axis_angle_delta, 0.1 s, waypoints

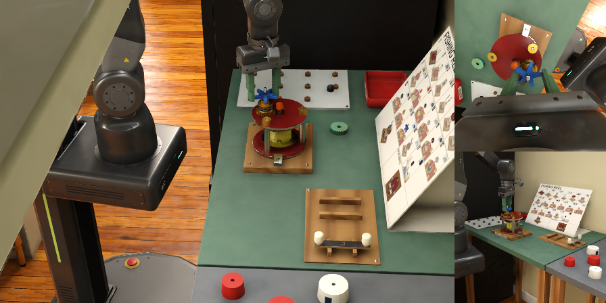R 389 63 153, 0 0 -100, -84 -55 0, 48. Base. Camera 729 -1367 1041, -24 78 -58, 96 26 -4

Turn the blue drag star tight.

position: 0.0 0.4 0.0; rotation: 0.00 0.00 -1.00 52.5; gripper: 3.8
base: 0.0 0.0 0.0
